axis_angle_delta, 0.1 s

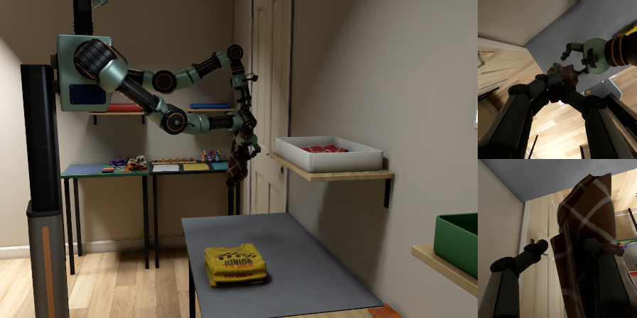R 706 30 1097, 31 62 -72, -89 45 0, 25, tips 0 -22 145, 12 21 146, -12 21 146. L 702 51 1302, 20 -6 -98, -73 -67 -10, 0, tips 0 1 144, 12 -3 146, -12 -2 146. Base. Camera -34 -1642 1413, 38 91 -18, 92 -38 1

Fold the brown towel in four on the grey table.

right position: -0.1 0.0 0.0; gripper: 2.2; thumb: 0.0 0.3 0.0; index: 0.0 -0.2 0.0; middle: 0.0 -0.2 0.0
left position: 0.0 0.0 0.0; rotation: 0.23 0.20 0.95 0.1; thumb: 0.0 -2.2 -1.5; index: 0.0 2.0 -1.1; middle: 0.0 1.9 -1.1
base: 0.0 0.0 0.0
